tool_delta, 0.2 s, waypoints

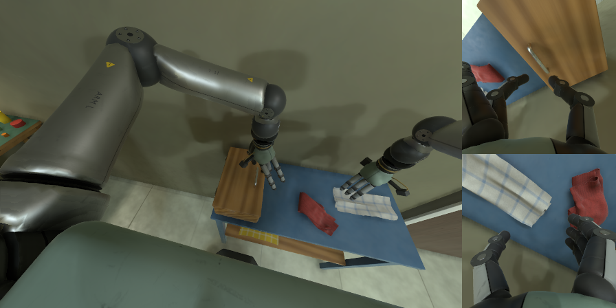R 517 580 286, 0 100 0, -89 0 -46, 96, tips 0 -60 145, 23 54 146, 0 54 146, -23 55 147. L 109 511 342, 7 99 8, -60 -2 80, 32, tips 0 25 145, 23 -103 129, 0 -25 146, -23 -102 129. Base. Camera 728, 0 79 62, 100 0 0

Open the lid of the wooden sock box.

R530458514500500534484t500507499i500489500m500489500r500489500 L503500510499496465499t500500500i500500500m500500500r500499500 B500500500
